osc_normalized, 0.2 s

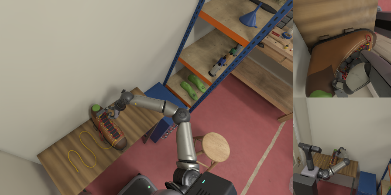R 609 -118 170, 67 58 -46, -60 6 -80, 5, tips 15 27 90, 15 52 92, 5 36 62, -8 34 55. Base. Camera 251 88 1043, 27 -46 -84, -68 -71 17

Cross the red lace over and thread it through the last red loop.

[0.005, 0.004, 0.000, 0.000, 0.000, 0.000, 0.88, 0.000, 0.000, 0.000, 0.000, 0.000, 0.000, 0.000, 0.000, 0.000, 0.000, 0.000, 0.000, 0.000, 0.000, 0.000]
